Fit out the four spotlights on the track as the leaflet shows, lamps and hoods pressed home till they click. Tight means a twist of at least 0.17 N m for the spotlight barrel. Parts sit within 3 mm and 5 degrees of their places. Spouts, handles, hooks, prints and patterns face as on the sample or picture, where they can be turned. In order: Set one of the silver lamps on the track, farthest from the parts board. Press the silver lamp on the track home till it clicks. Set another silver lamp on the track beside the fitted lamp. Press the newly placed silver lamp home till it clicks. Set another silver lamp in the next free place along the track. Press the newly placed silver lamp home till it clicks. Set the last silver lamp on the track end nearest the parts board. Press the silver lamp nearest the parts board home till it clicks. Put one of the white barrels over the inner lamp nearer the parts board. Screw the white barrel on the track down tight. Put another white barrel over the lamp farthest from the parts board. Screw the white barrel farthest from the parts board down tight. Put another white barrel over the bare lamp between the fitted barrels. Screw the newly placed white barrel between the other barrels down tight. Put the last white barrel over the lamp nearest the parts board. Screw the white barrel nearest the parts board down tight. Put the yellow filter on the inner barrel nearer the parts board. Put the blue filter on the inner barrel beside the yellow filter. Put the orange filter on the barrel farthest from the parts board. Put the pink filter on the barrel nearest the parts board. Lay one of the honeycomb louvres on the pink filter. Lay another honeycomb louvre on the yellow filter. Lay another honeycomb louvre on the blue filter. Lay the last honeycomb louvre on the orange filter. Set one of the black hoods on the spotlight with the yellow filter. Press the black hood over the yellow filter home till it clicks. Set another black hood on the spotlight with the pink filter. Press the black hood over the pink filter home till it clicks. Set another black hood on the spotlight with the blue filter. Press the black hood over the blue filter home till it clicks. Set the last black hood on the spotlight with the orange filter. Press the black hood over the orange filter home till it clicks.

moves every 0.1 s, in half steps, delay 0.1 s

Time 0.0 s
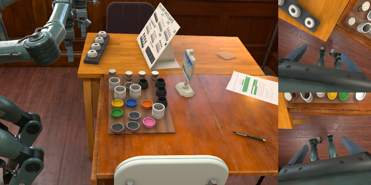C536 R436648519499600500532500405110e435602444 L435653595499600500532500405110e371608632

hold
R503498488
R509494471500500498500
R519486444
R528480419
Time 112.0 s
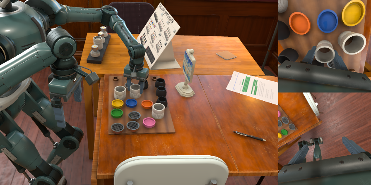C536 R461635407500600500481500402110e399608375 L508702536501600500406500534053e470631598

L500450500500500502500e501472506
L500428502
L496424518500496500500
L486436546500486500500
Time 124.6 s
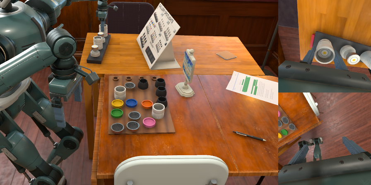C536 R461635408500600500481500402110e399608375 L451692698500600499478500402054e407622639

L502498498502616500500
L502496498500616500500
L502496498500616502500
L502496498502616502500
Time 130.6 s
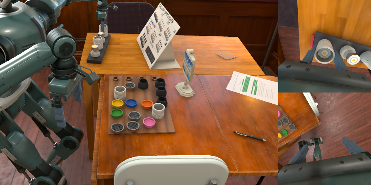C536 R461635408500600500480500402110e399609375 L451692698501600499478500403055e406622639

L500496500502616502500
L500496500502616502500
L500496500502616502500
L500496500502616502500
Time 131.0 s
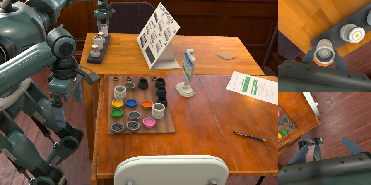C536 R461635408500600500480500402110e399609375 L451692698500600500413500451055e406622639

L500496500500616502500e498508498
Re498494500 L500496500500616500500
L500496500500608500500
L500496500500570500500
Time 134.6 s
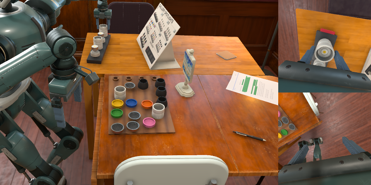C536 R461635407500600500481500402110e399608375 L451692698500600500599500516061e406621639

L500500500500388498500e498504498
L500500500502388498500
L500500500500388498500
L500500500500388500500
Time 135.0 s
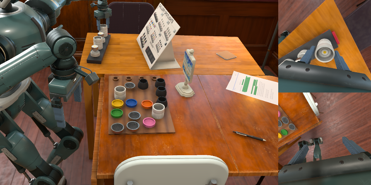C536 R460635407500600500480500402110e399608375 L451692698501600500556500583061e406621639

L500500500500388500500
L500500498500388498497
L500500500500388498500
L500500500500404498497
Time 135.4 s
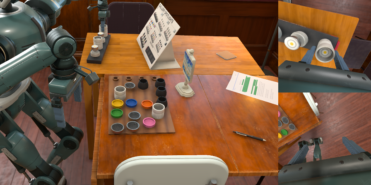C536 R461635407500600500481500402110e399608375 L451692698500600500480500598058e407620639

L502500500500476500500
L500500498500558500497
L502500498500604500500
L502500498500612502500e496506500
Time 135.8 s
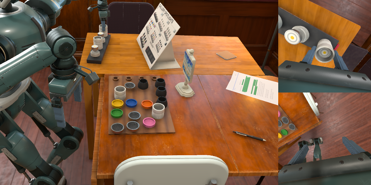C536 R461635408500600500481500402110e399608375 L451692698501600500499500600054e407620639

L502500498500614502500
L502500498500614500500
L502500498500612500500
L502500498500614502500
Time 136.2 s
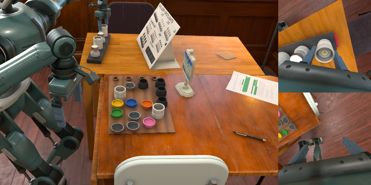C536 R461635408500600500481500402110e399608375 L451692698501600500571500571054e406621639

L502500498500614502500
L502500498500612502500
L502500498500612500500
L502500498500612502500
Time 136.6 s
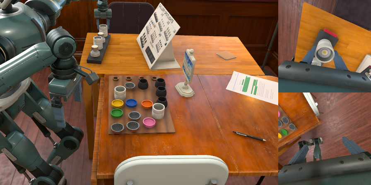C536 R461635408500600500481500402110e399608375 L451692698501600500600499499054e406621639

L502498498500614502500
Re500500498 L502498498498614502500e500508500
L502498498498612502500
L502498498500612502500
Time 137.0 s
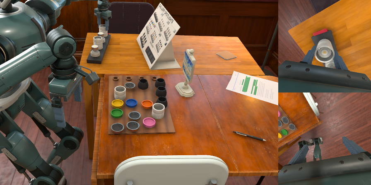C536 R461635408500600500480500402110e399608375 L451692698500600500569500428054e406622639

L502498498500614502500
L502498498500612502500
L502498498500614500500
L502498498500612500500
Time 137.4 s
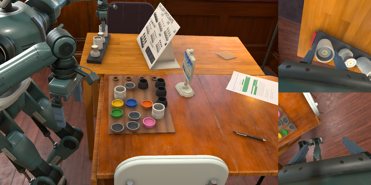C536 R461635408500600500480500402110e399608375 L451692698500600500496500400054e406622639

L502498498500612502500
L502498498500614502500
L502498498500614500500
L502498498500612500500e498508500
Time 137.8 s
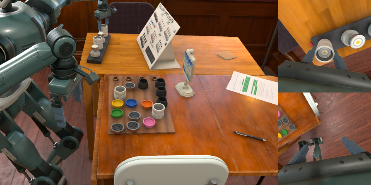C536 R461635408500600500480500402110e399608375 L451692698500600500426500433054e406622639

L502498498500612500500
L502498500500612500500
L500498500500614500500
L500498500500606502500
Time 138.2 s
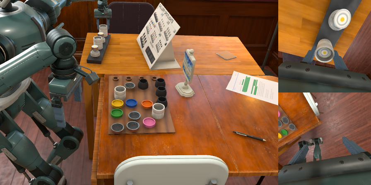C536 R461635407500600500481500402110e399608375 L451692698500600500400500507055e406623639

L500498500500568500500
L502498500500528500500
hold
hold
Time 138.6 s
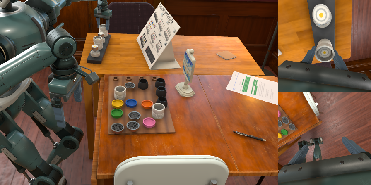C536 R461635408500600500481500402110e399608375 L451692698500600499407501536054e406623639

L500500500500500500490
L500500500500500500490
L500500500500500500490
hold
L502500500500502500500
L500504500
L500506500502506500500
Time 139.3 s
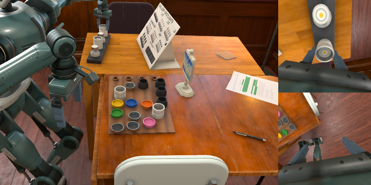C536 R461635407500600500481500402110e399608375 L451692698500600499407501536053e406623639

L500506500500510500500
L500506500500512500500
hold
hold
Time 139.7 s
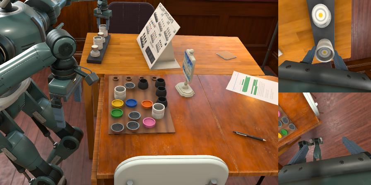C536 R461635407500600500481500402110e399608375 L451692698501600500407501538053e406623639

L500504498500508500514
L500500498
L500484500
L500462498
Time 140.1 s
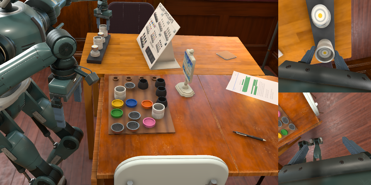C536 R461635408500600500480500402110e399608375 L451692697501600500408501540067e405623639

L508446479500498500500
L518442456500488500500
L529460429500476500500
L539484406500466500500
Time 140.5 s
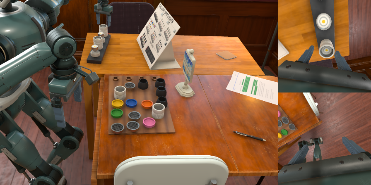C536 R461635407500600500480500402110e399608375 L453681692501600500406501535067e398621639

L546498395498462500500e474508497
L548502391498460498500
L546504393498458498500
L546504391498458500500
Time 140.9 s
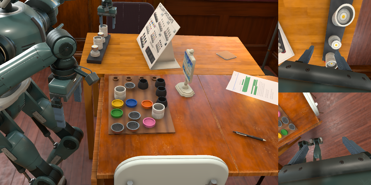C536 R461635407500600500481500402110e399608375 L462680670501600501400501509067e394622639

L546504389498458500500
L548506389498460498500
L546506391498460498500
L546508393498460500500
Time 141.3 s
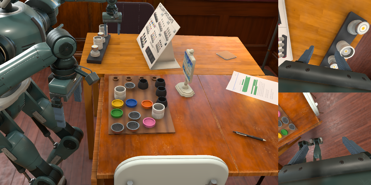C536 R461635407500600500480500402110e399608375 L472681647501600501402501479067e398621639

L546508391498458500500
L546508393498458498500
L544506393498458498500
L546506393498460498500
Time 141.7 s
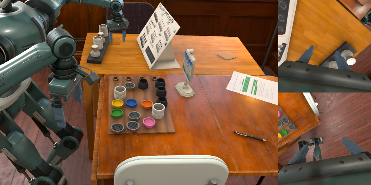C536 R461635407500600500481500402110e399608375 L481682625501600501412501452067e410621639

L546506391498460500500
L544508393498458500500
L544508393498458500500
Re500502500 L544506393498460500500e586498470
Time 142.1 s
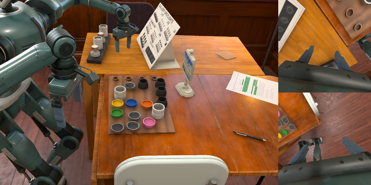C536 R461635407500600500481500402110e399608375 L491684603500600500430500428067e427621635

L544506393498460500500e589496463
L546506393498458498500e588496455
L546508391498458498500e587502447
L546508393500460500500e587500441
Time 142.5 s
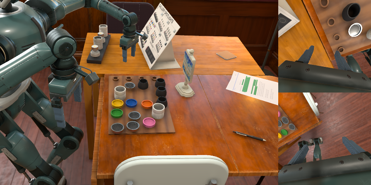C536 R461635407500600500480500402110e399609375 L500685580500600500454500411067e445621626

L544506393500460500500
L544506393498460498500
L544508391498458498500
L544508393498460500500
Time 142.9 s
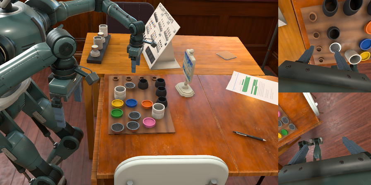C536 R461635407500600500480500402110e399609375 L510687558500600500481500402067e462622611

L544506393498460500500e563502408
L544506395500460500500
L544506393500460498500
L544508393500460498500
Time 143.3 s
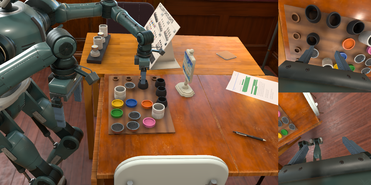C536 R461635407500600500481500402110e399608375 L519688536500600500511500401067e474623590

L544506395498460498500
L544506395498460498500
L544508397500460498500e514508376
L543510403500464498500e504506373
